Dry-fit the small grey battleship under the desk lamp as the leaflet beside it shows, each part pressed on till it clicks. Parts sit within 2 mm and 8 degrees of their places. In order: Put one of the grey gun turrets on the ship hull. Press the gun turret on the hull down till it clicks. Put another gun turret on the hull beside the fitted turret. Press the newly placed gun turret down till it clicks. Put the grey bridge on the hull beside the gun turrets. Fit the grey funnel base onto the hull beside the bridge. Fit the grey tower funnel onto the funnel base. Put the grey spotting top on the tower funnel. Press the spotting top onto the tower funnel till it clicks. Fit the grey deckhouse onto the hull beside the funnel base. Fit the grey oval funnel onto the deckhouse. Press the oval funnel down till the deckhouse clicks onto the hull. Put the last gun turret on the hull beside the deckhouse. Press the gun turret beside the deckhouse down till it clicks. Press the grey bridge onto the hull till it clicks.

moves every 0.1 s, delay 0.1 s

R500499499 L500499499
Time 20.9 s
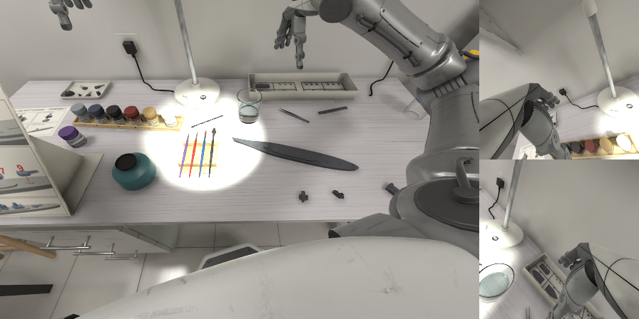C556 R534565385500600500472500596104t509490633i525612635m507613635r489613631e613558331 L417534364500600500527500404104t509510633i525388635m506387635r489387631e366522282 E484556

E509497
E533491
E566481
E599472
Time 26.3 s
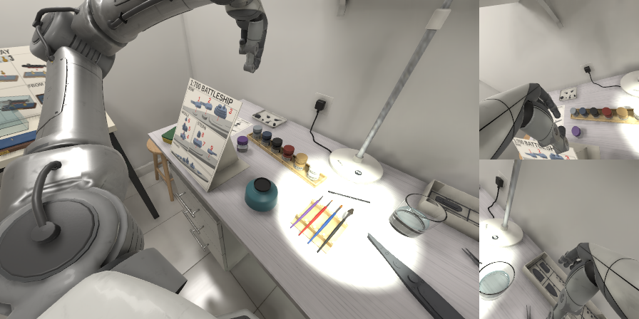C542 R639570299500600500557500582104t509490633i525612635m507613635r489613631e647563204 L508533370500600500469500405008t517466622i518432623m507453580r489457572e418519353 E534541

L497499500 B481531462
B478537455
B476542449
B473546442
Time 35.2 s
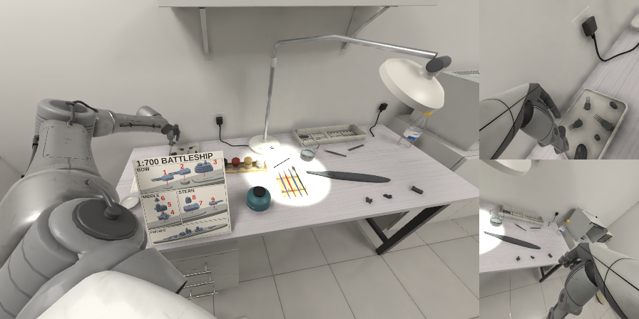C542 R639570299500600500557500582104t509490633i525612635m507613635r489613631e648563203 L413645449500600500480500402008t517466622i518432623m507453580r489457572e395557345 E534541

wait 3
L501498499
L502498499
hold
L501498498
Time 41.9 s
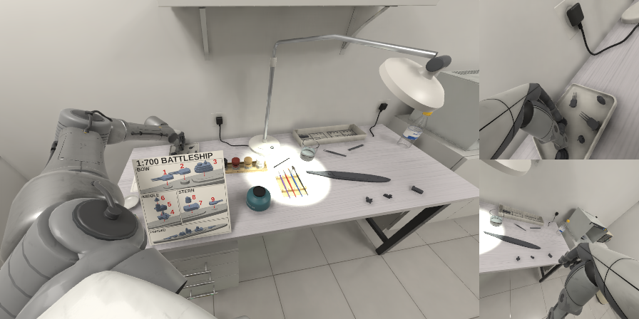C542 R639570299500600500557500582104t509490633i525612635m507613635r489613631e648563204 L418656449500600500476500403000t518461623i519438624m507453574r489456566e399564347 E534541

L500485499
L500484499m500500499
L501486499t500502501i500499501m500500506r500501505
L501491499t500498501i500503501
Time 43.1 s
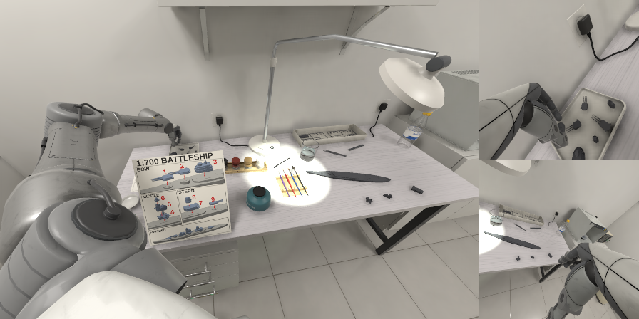C542 R639570299500600500557500582104t509490633i525612635m507613635r489613631e648563203 L414647450501600500476500403001t518462623i519437624m507453580r489457571e397560346 E534541

hold
hold
hold
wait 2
L503501497
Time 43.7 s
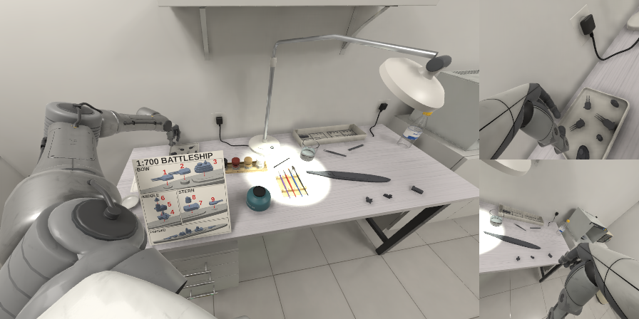C542 R639570299500600500557500582104t509490633i525612635m507613635r489613631e648563203 L413646451500600500476500403007t517466622i518432624m507453580r489457571e397559346 E534541

L507504497
L510508496
L511510495500501501500
L511510495
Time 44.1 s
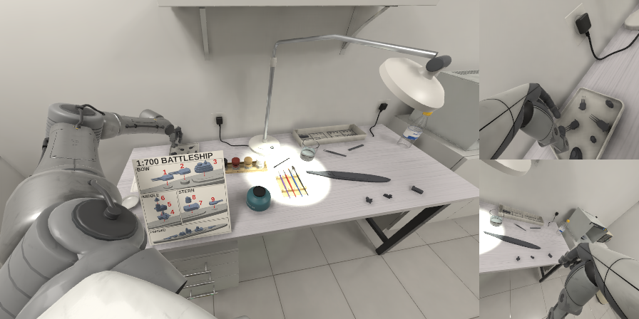C542 R639570299500600500557500582104t509490633i525612635m507613635r489613631e648563203 L416649450500600500475500403007t517466622i518432624m507453580r489457571e398560347 E534541

L510511496
L506511497
L502509498
L500506498
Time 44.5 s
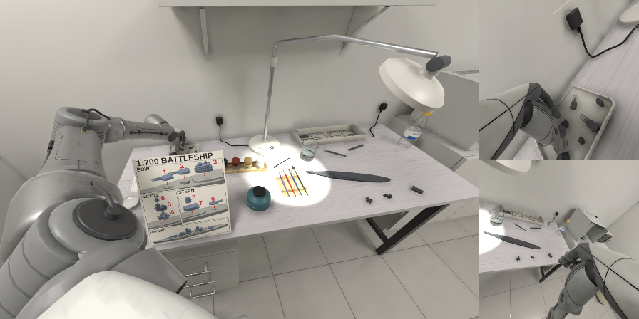C542 R639570299500600500557500582104t509490633i525612635m507613635r489613631e648563203 L419655449499600499475499403007t517466622i518432624m507453580r489457571e399563347 E534541

L500503498
hold
L501499499
Lt500499500i500502500
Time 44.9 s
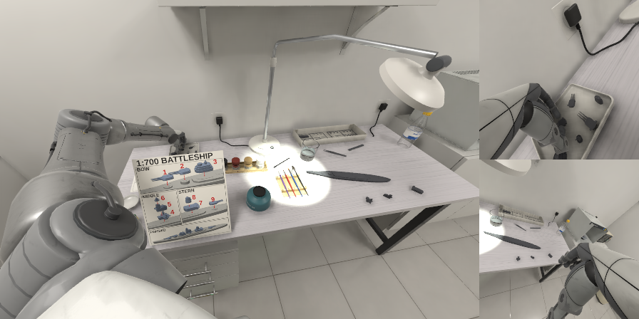C542 R639570299500600500557500582104t509490633i525612635m507613635r489613631e648563203 L419656449500600500475500403007t517466622i518432624m507453580r489457571e399564347 E534541

Lt501496500i501505500
hold
Lt501496500i501505500
Lt501496500i500505500
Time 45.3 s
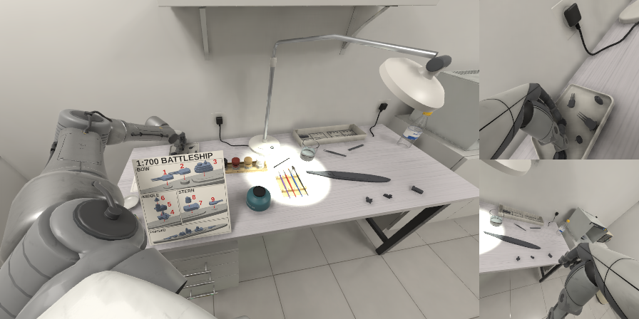C542 R639570299500600500557500582104t509490633i525612635m507613635r489613631e648563203 L419657449500600500475500403002t517463622i519437624m507453580r489457571e399565347 E534541

Lt501496500i500505500
Lt500499500i500502499r500500499
Lt500497499i500502498m500500497r500500497
hold
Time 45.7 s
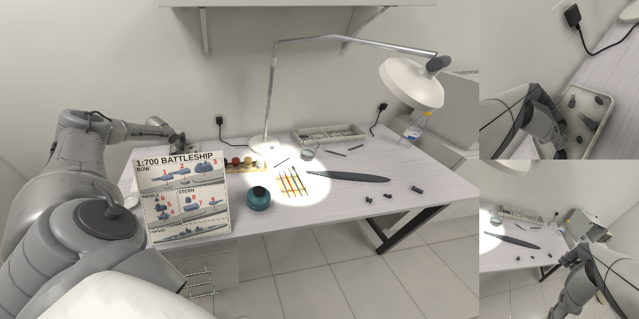C542 R639570299500600500557500582104t509490633i525612635m507613635r489613631e648563204 L419656449500600500475500403000t517462623i519439624m507453580r489457571e399565347 E534541

Lt500495499i500504499m500500496r500500497
Lm500500497r500499497
hold
hold
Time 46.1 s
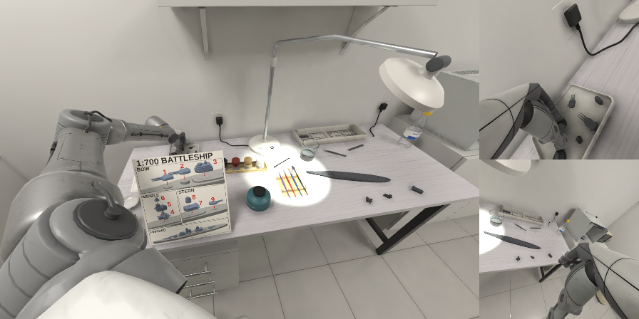C542 R639570299500600500557500582104t509490633i525612635m507613635r489613631e648563204 L419656449500600500475500403000t518462623i519438624m507453575r489456567e399565347 E534541

L500494498
L500489498
L500485499t500495498i501505498m500500499r500500499
L500484499
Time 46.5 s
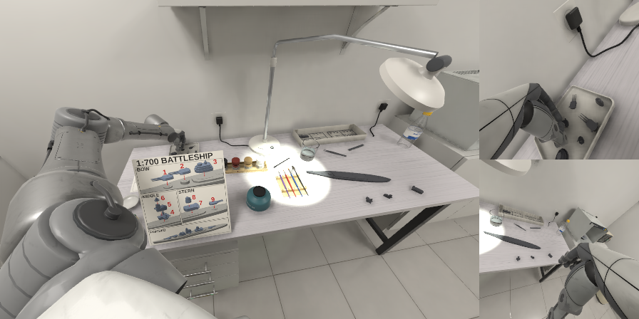C542 R639570299500600500557500582104t509490633i525612635m507613635r489613631e648563203 L419654449500600500475499403000t518458622i519442623m507453575r489456566e399563347 E534541

L501486499
L501491498t500499500
hold
hold
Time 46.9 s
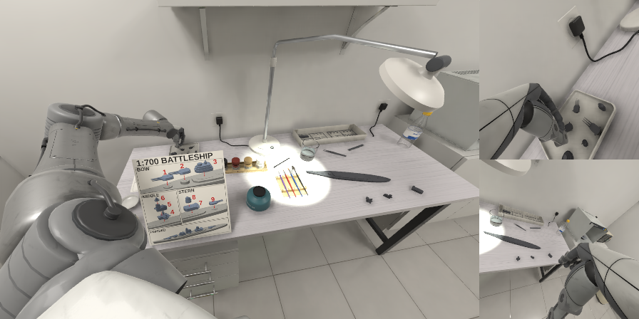C542 R639570299500600500557500582104t509490633i525612635m507613635r489613631e648563203 L419649449500600500475500403000t518457622i520443623m507453574r489456565e397560346 E534541

L493495500
L487491502t500501500i500499500r500500501
L487491502t499505500i499495500m500500502r500501503
L490493501t499508501i499491501r500501505
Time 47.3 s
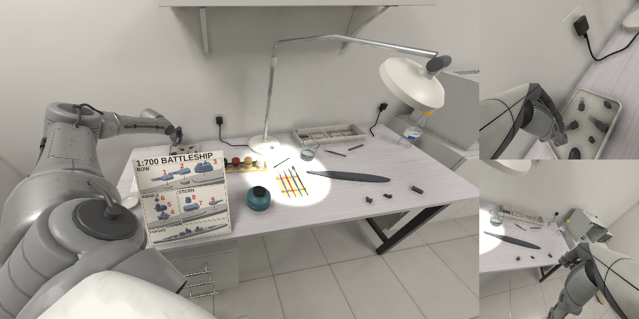C542 R639570299500600500557500582104t509490633i525612635m507613635r489613631e648563203 L416647450500600500475500403000t518458622i520442623m507453574r489456566e397560346 E534541

L494496500t499508501i499491501m500500502r500501505
Lm500500502
L500498499m500500502
Lm499500504
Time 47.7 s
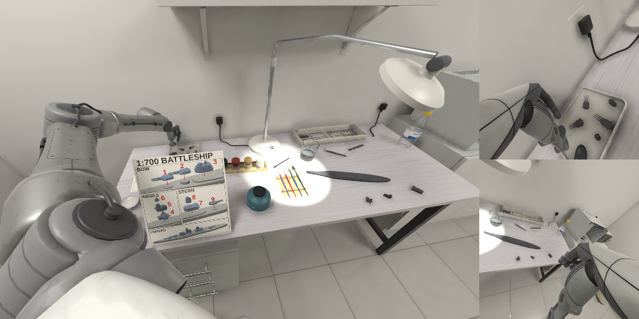C542 R639570299500600500557500582104t509490633i525612635m507613635r489613631e648563203 L414647450500600500475499403007t517466623i519432624m507453577r489457571e397559346 E534541

hold
hold
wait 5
L504501498501501500500
L507505497501502500500
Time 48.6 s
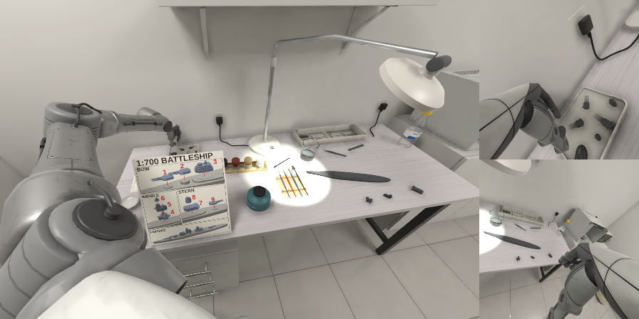C542 R639570299500600500557500582104t509490633i525612635m507613635r489613631e648563203 L414646450500600500475500403007t517466623i519432624m506453580r489457571e397559346 E534541

L510508496500504500500
L511510496500505499500
L510511496500504499500
L509512496500503500500
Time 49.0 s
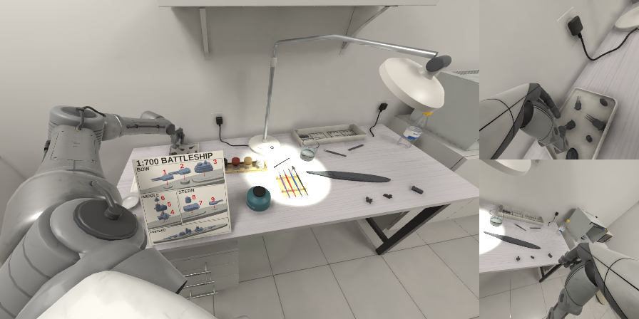C542 R639570299500600500557500582104t509490633i525612635m507613635r489613631e648563203 L418651449500600500469500405007t517466623i519432624m506453580r489457571e398562346 E534541

L506511497
L502509498
L500506499
L500503499
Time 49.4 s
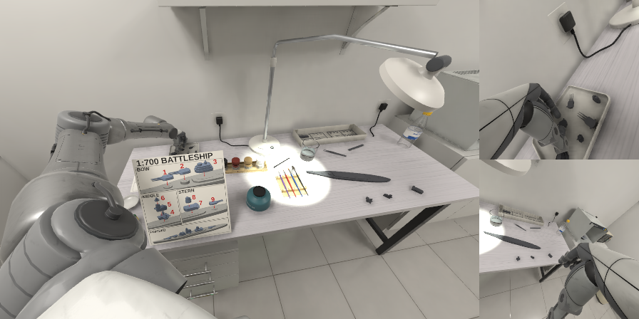C542 R639570299500600500557500582104t509490633i525612635m507613635r489613631e648563203 L420656449500600500467500406007t517466623i519432624m506453580r489457571e399565347 E534541

hold
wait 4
L501499498
L501500498
hold
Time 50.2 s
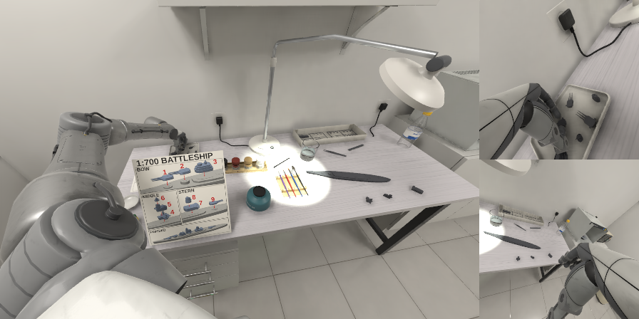C542 R639570299500600500557500582104t509490633i525612635m507613635r489613631e648563203 L420657449500600500467500406007t517466623i519432624m506453580r489457571e400566347 E534541

Li499500500
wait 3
L499498499500501500500
L499497499
hold
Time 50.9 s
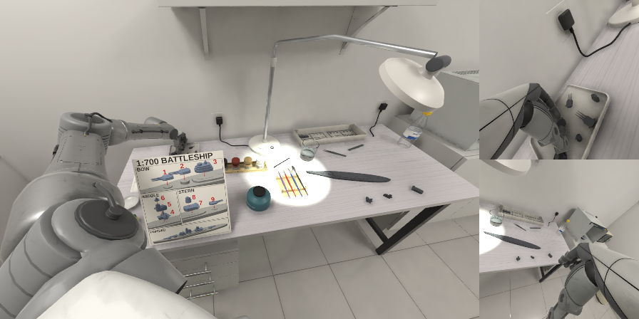C542 R639570299500600500557500582104t509490633i525612635m507613635r489613631e648563204 L420657449500600500467500406007t517466623i518432624m506453580r489457571e400566347 E534541

hold
Lt500498500i500502500
Lt501494500i501505500
hold
Lt501494500i501506500
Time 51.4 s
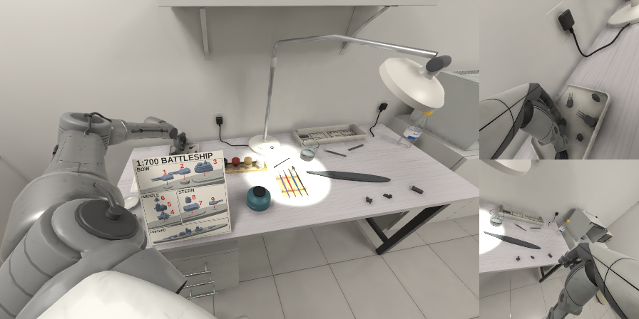C542 R639570299500600500557500582104t509490633i525612635m507613635r489613631e648563203 L420657449500600500466500406003t517463623i519434624m506453580r489457571e400566347 E534541

Lt501494500i500505500
Lt500498499i500501499
Lt500496498i500503498m500500498r500499498
Lm500500497r500500497
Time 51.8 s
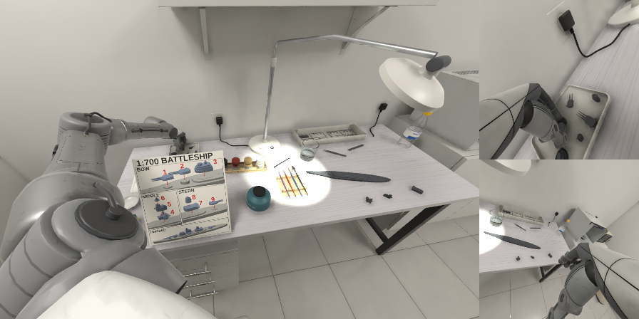C542 R639570299500600500557500582104t509490633i525612635m507613635r489613631e648563204 L420656449500600500466500406000t518460623i519436624m506453580r489457571e400566347 E534541

Lt500496499i500505499m501500496r500500497
Lr500500497
Lm500500497
hold
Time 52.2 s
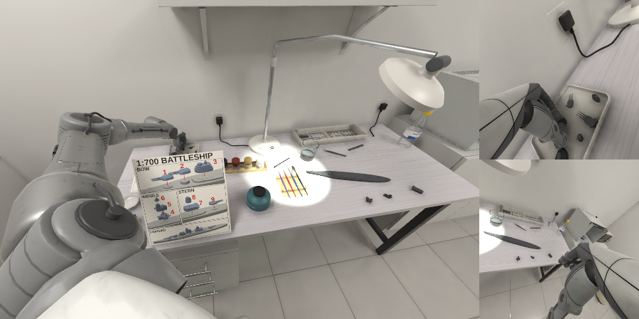C542 R639570299500600500557500582104t509490633i525612635m507613635r489613631e648563204 L420656449500600500466500406000t518460623i519437624m507453576r489456567e400566347 E534541

Li501504498m500499498r500499499
L500499499
L500495499
L500489499
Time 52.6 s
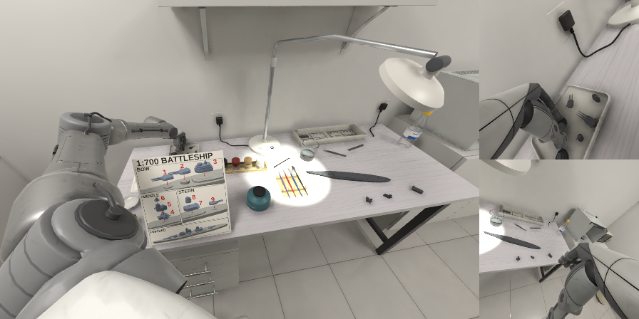C542 R639570299500600500557500582104t509490633i525612635m507613635r489613631e648563204 L420656449500600500466500406000t518460623i519437624m507452574r489455566e400566347 E534541

L500485498
L501484498
L501486498
L500489499
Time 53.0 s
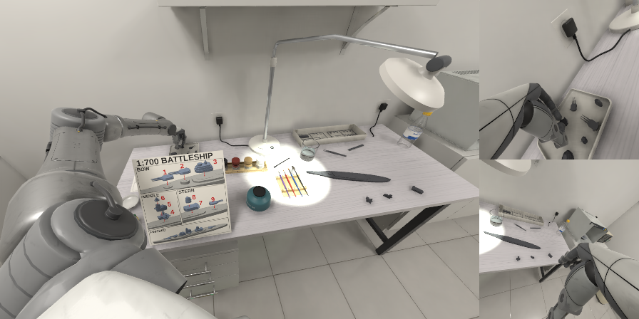C542 R639570299500600500557500582104t509490633i525612635m507613635r489613631e648563203 L420651449500600500466500406000t518460623i519437624m507452573r489455566e398563347 E534541

hold
hold
hold
L503487498
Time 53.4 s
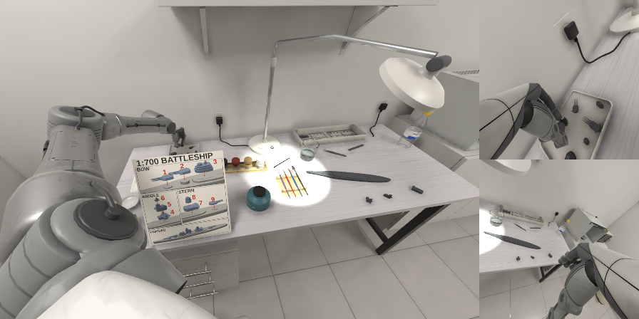C542 R639570299500600500557500582104t509490633i525612635m507613635r489613631e648563203 L419649449500600500466500406000t518460623i519437624m507452573r489455566e398561346 E534541

L507475498
L516463499e498479499
L528457498500499500500e500477500
L540455498500498500500e502481501
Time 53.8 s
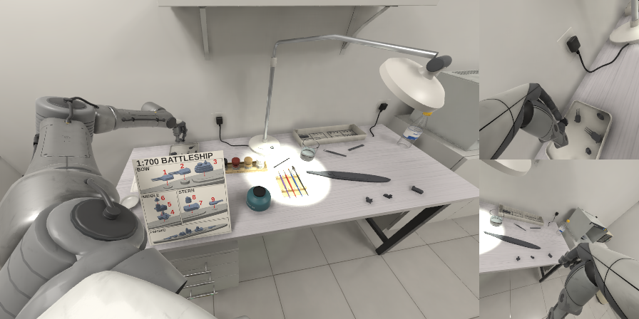C542 R639570299500600500557500582104t509490633i525612635m507613635r489613631e648563203 L425638449500600500467500406000t518460623i519437624m507452573r489455566e396556345 E534541

L548457497500498500500e506485504
L553461496500498500500
L556465495500498500500
L559469494500497500500
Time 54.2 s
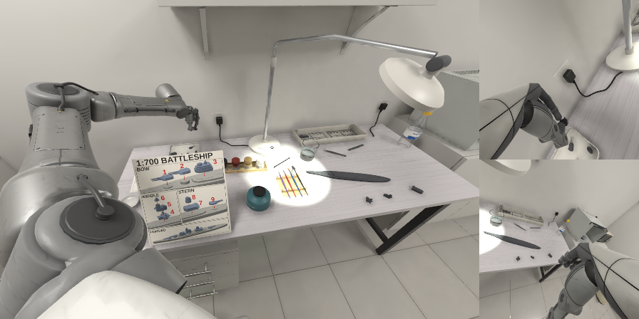C542 R639570299500600500557500582104t509490633i525612635m507613635r489613631e648563204 L446620448500600500470500405000t518460623i519437624m507452573r489455566e397548346 E534541

L560471493500497499500
L561474491500498499500
L561476490500498500500
L562478489500498500500e533503519
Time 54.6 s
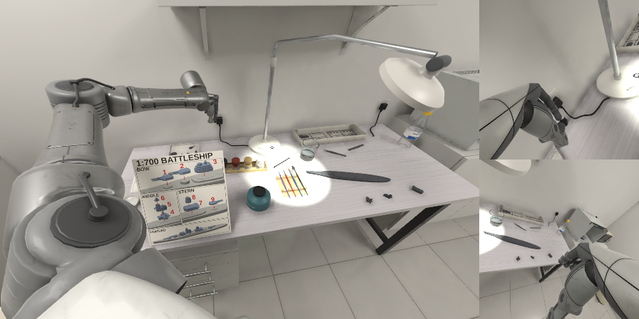C542 R639570299500600500557500582104t509490633i525612635m507613635r489613631e648563204 L471609445500600500474500403000t518460623i519437624m507452573r489455566e405548351 E534541

L563481488500498500500t500495498r500500499e535502518
L562483486500497500500e538505518
L562485484500497500500e541505517
L562488483500498500500e545503516
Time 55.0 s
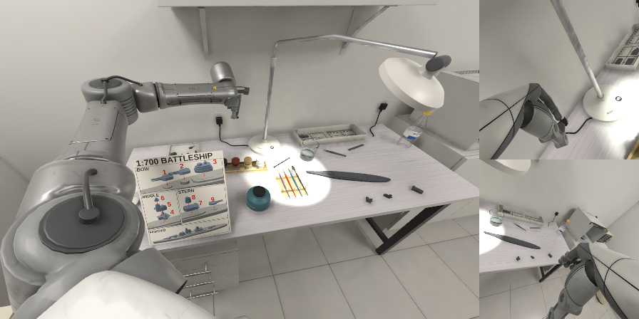C542 R639570299500600500557500582104t509490633i525612635m507613635r489613631e648563203 L502601439500600500478500402000t518460623i519437624m507452573r489455565e423549360 E534541

L562490482500498500500
L563493480500497500500
L562496479500497500500
L561499478500497500500
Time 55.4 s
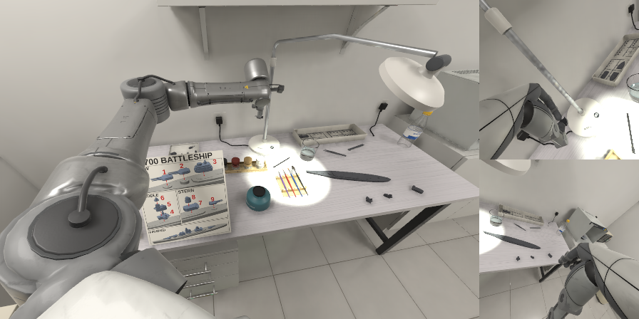C542 R639569299500600500557500582104t509490633i525612635m507613635r489613631e648563203 L526598432500600500482500402000t518460623i519437624m507452573r489455565e438550365 E534541

L561502476501497500500e556505505
L560506475501497500500e556506500
L558510474500498500500e556508497
L557515473500498499500e554513493
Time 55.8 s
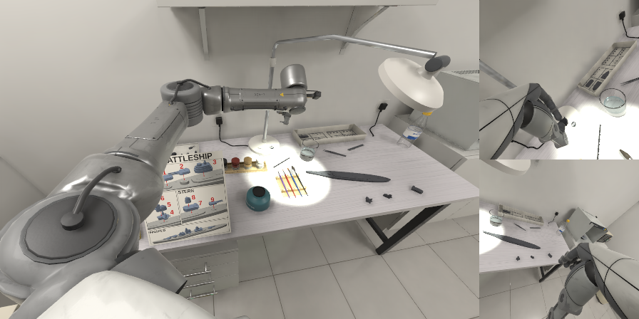C542 R639570299500600500557500582104t509490633i525612635m507613635r489613631e647564203 L552600421500600500486500401000t518460623i519437624m507452573r489455565e460554366 E534541

L554521473500497499500e554515490
L551527474e553516487
L547534474501498500500
L541542476501498500500
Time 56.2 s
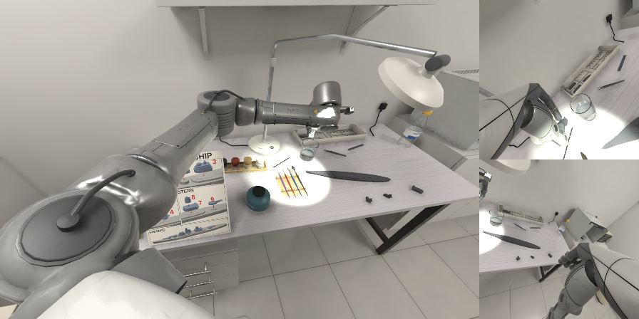C542 R639570299500600500557500582104t509490633i525612635m507613635r489613631e647563203 L576610410500600500490500401000t518460623i519437624m507452573r489455565e483558362 E534541

L534548480501498499500
L526553484
L517555488500499499500e528530479
L509548493e521525482
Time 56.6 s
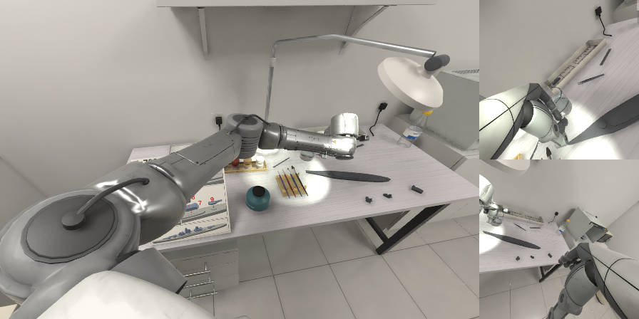C542 R639570299500600500557500582104t509490633i525612635m507613635r489613631e647563204 L590632402500600500492500400000t518460623i519437624m507452573r489455565e500571354 E534541

L503539497e515522485
L499527499
L498517499
L498508500t500496498
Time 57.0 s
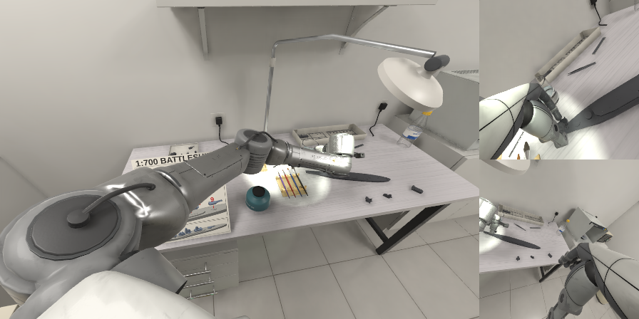C542 R639570299500600500557500582104t509490633i525612635m507613635r489613631e647563203 L593647401500600500493500400000t518460623i519437624m507452573r489455565e506579348 E534541

hold
L498499499t500496498
Lt499496499
hold
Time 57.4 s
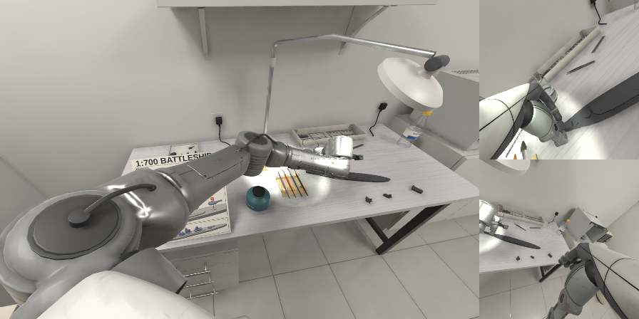C542 R639570299500600500557500582104t509490633i525612635m507613635r489613631e647563203 L593649401500600500493500400000t519456621i520440623m507452573r489455565e506581347 E534541

Lt500501501i500499501m499501507r500501506
Lt500498501i500503501
hold
Lt500502500i499500500
L496498500t499507500i499495500
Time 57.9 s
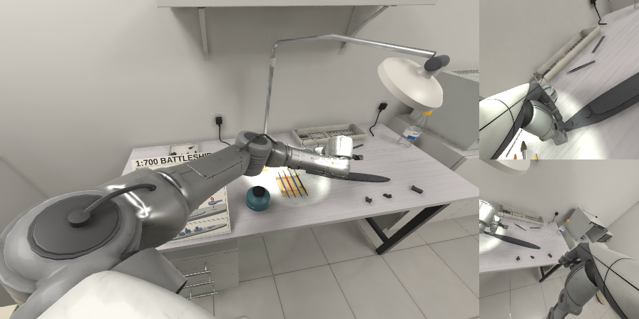C542 R639570299500600500557500582104t509490633i525612635m507613635r489613631e647563203 L593649401500600500493500400000t519455623i519441624m506454580r489456571e506581347 E534541

L493498502500501500500t498510500i499492500m500499500
L491498503500502500500t499509500i499492500
L490497504500502500500
L491497503500502500500
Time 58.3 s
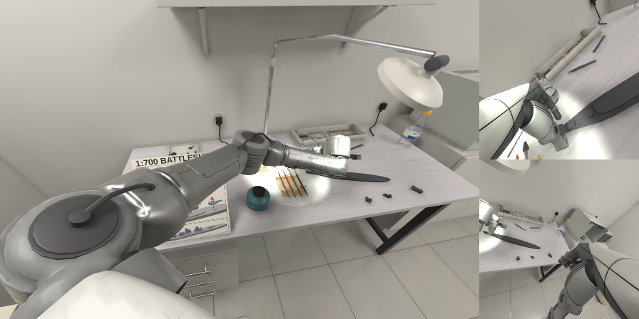C542 R639570299500600500557500582104t509490633i525612635m507613635r489613631e647563204 L591649402500600500491500400005t517464623i519434624m506453580r489456571e503581349 E534541

L493497502
L495498501
hold
hold
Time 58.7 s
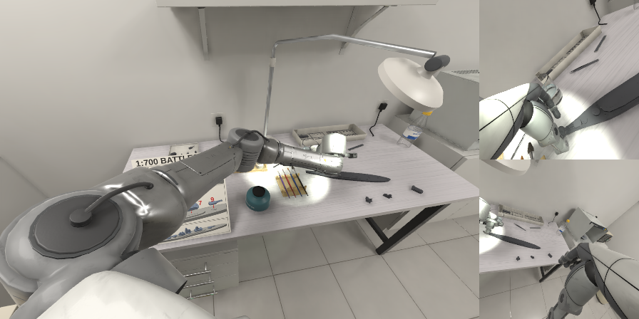C542 R639570299500600500557500582104t509490633i525612635m507613635r489613631e647563203 L588648403500600500490500401008t517467622i518432624m506453580r489456571e500580351 E534541

hold
hold
L498499500
L497499500
L497499500
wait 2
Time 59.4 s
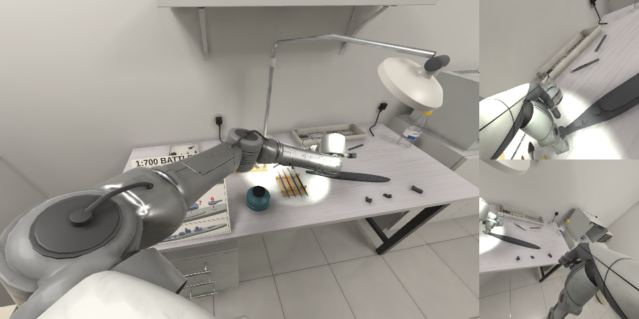C542 R639570299500600500557500582104t509490633i525612635m507613635r489613631e647563203 L588648403500600500490500401008t517467622i518432624m506453580r489456571e500580351 E534541

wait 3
L502501499500503500500
L507504498500506500500
L511506496500507500500
L513507496500508499500
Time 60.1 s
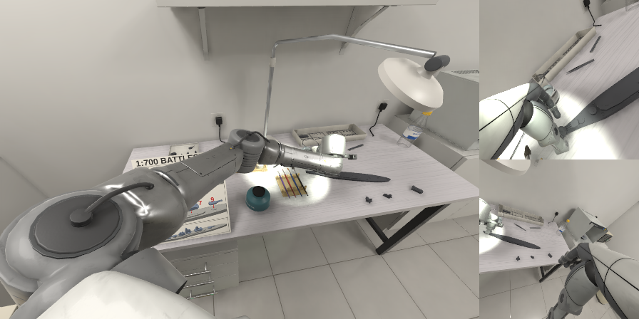C542 R639570299500600500557500582104t509490633i525612635m507613635r489613631e647563203 L590649403500600500484500401008t517467622i518432624m506453580r489456571e501581350 E534541

L509509497500506499500
L504510498500503500500
L500507499
L499505499
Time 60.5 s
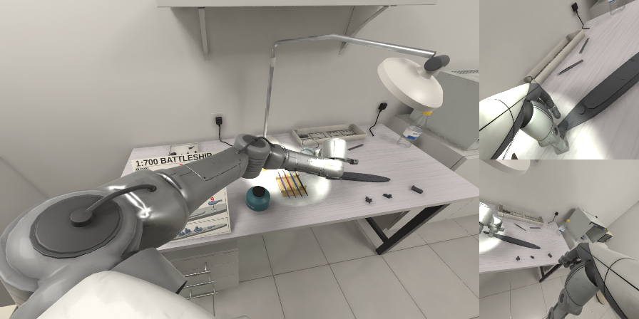C542 R639570299500600500557500582104t509490633i525612635m507613635r489613631e647563203 L594654402499600500477500403008t517467622i518432624m506453580r489456571e505583347 E534541

hold
hold
hold
Lt500496500i500504500
Lt501495500i501505500
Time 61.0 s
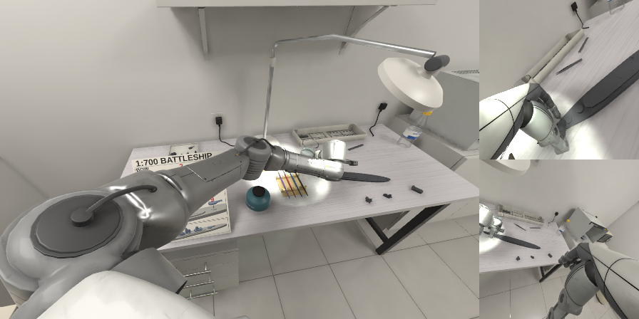C542 R639570299500600500557500582104t509490633i525612635m507613635r489613631e647563203 L594655402500600500477500403007t517466622i518433624m506453580r489456571e505584346 E534541

Lt501495500i501505500
Lt501495500i501506500
Lt501495500i500505500
Lt500499499i500501499
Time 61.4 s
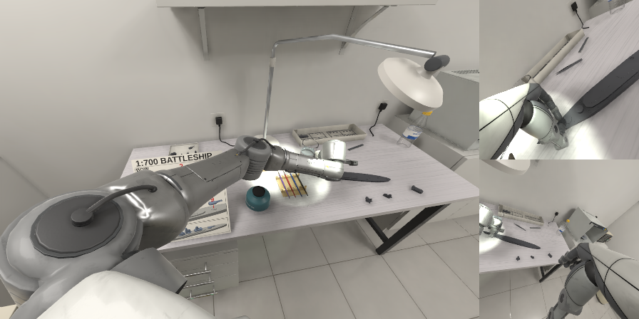C542 R639570299500600500557500582104t509490633i525612635m507613635r489613631e647563203 L594655402500600500477500403000t518462623i519438625m506453580r489456571e505584346 E534541

Lt500496498i500503497m500500499r500500499
Lm500500497r500500497
Li500504499
Lm500500497r500500497
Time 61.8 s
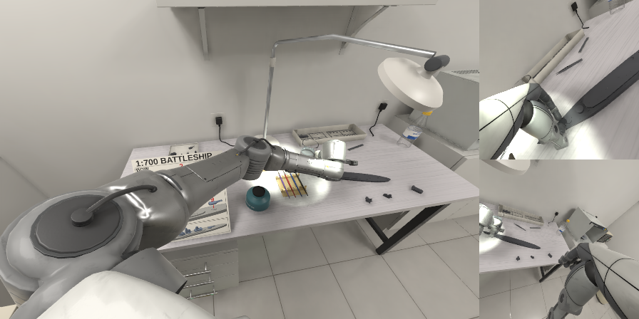C542 R639570299500600500557500582104t509490633i525612635m507613635r489613631e647563204 L594655402500600500477500403000t518461622i519438624m507453577r489456569e505584346 E534541

Lm500500497r500499497
hold
hold
L498499499
